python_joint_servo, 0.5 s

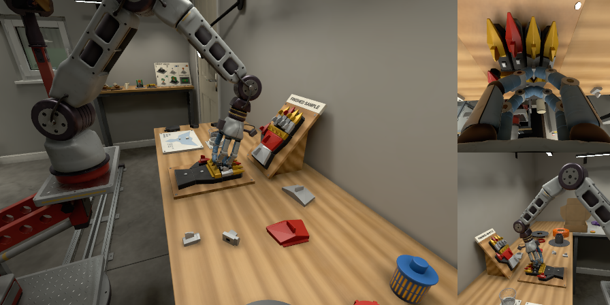R joints 18 35 101 -9 65 79, 733 -182 71, -37 -4 -93, 0 -100 4, 0, tips 19 -7 145, 18 8 146, -18 4 145, -18 -5 145. Torso joints 393. Base. Camera 519 -801 409, 33 84 -43, 93 -36 0
arm.servo_j([0.311, 0.610, 1.766, -0.165, 1.127, 1.370])
arm.gripper.move(0.000)
arm.move_thumb(0.019, -0.007, 0.145)
arm.move_index(0.018, 0.008, 0.146)
arm.move_middle(-0.018, 0.004, 0.145)
arm.move_ring(-0.018, -0.005, 0.145)
torso.move(0.393)
base.move(0.000, 0.000, 0.000)

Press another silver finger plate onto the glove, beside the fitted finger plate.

arm.servo_j([0.312, 0.621, 1.769, -0.166, 1.112, 1.372])
arm.move_thumb(0.019, 0.021, 0.126)
arm.move_index(0.018, -0.034, 0.113)
arm.move_middle(-0.018, -0.034, 0.114)
arm.move_ring(-0.018, 0.034, 0.114)
